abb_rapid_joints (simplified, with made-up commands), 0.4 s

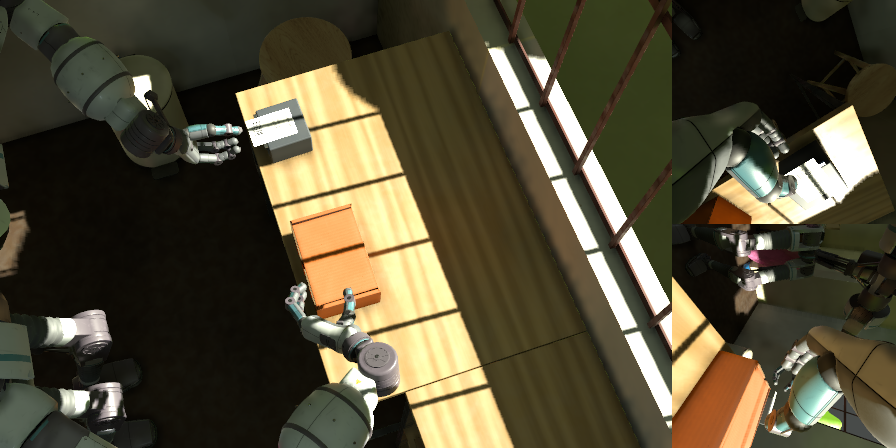R joints 98 50 -89 84 -28 73 7, 706 -122 908, 27 86 -43, -95 30 -1, 79, tips 22 9 154, 30 108 155, 6 108 154. L joints 90 77 -96 134 -156 60 80, 606 345 859, 97 3 -26, 26 1 97, 40, tips 22 -28 153, 29 -88 155, 6 -88 154. Torso joints 444. Base. Camera 618 -683 2644, 9 38 -92, 96 -29 -3
T_ROB_R: MoveAbsJ [98.0,49.8,-88.5,83.6,-28.5,73.5,6.5], v10, fine, tool0;
T_ROB_R: g_MoveTo 79.0;
T_ROB_R: Set_thumb [22.1,8.6,153.8];
T_ROB_R: Set_index [29.7,108.1,154.8];
T_ROB_R: Set_middle [5.7,107.8,154.2];
T_ROB_L: MoveAbsJ [90.4,76.7,-95.7,133.9,-156.4,60.0,79.9], v10, fine, tool0;
T_ROB_L: g_MoveTo 40.1;
T_ROB_L: Set_thumb [21.5,-27.6,153.1];
T_ROB_L: Set_index [29.5,-87.7,154.8];
T_ROB_L: Set_middle [5.5,-88.3,154.2];
Set_torso [443.9];
Set_base [0.0,0.0,0.0];

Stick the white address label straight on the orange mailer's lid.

T_ROB_R: g_MoveTo 78.8;
T_ROB_R: Set_thumb [21.9,8.3,153.8];
T_ROB_R: Set_index [29.7,107.6,154.8];
T_ROB_R: Set_middle [5.8,107.1,154.2];
T_ROB_L: MoveAbsJ [90.5,74.6,-94.4,129.4,-154.2,58.3,77.8], v100, fine, tool0;
T_ROB_L: g_MoveTo 26.1;
T_ROB_L: Set_thumb [21.5,-33.4,153.1];
T_ROB_L: Set_index [29.5,-80.4,154.8];
T_ROB_L: Set_middle [5.5,-81.4,154.2];
Set_base [0.0,-0.1,0.0];
